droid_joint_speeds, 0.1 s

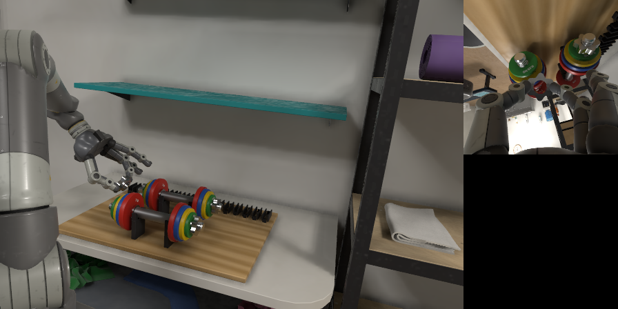R joints -56 19 -18 98 -65 103 25, 502 165 167, 16 -66 -73, 96 -8 28, 33, tips 0 -30 175, 30 95 177, 0 26 177, -30 95 176. Torso joints 602. Base. Camera -299 -486 522, 91 34 -24, 37 -92 9

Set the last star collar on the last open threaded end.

[-0.57, 0.67, -0.30, -0.19, -0.30, 0.44, -0.03, 0.88, 0.000, 0.000, 0.000, 0.000, 0.000, 0.000, 0.000, 0.000, 0.000, 0.000, 0.000, 0.000, -0.006, 0.000, 0.000, 0.00]
